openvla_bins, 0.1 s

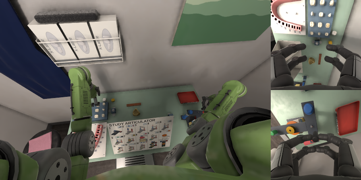R 514 135 723, 1 56 83, 18 -82 55, 10, tips 18 -14 130, 18 12 131, -18 6 128, -18 -6 128. L -270 69 688, 0 56 83, -16 -82 56, 49, tips 18 32 130, 18 -32 131, -18 -32 130, -18 32 131. Base. Head -7 56. Camera 1673, 0 -56 -83

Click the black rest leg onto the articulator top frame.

125 132 129 128 124 123 0 128 128 128 128 128 128 128 128 128 128 128 128 128 128 128 128 128 128 98 128 128 128 128 128 128 128 128 128 128 128 128 128 128 128 128 128
